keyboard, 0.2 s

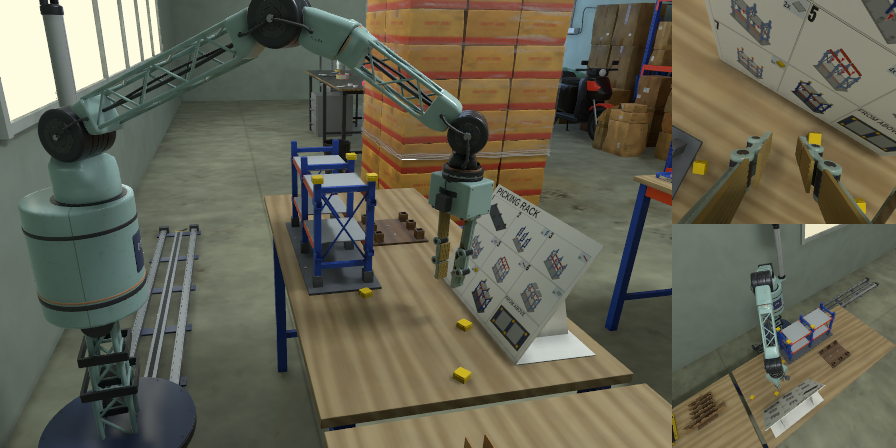R 279 543 1065, -2 100 1, 56 2 -83, 40. Base. Camera 658, 0 37 93, 100 -1 0

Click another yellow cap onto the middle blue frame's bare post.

> d15 f21 s26 q1
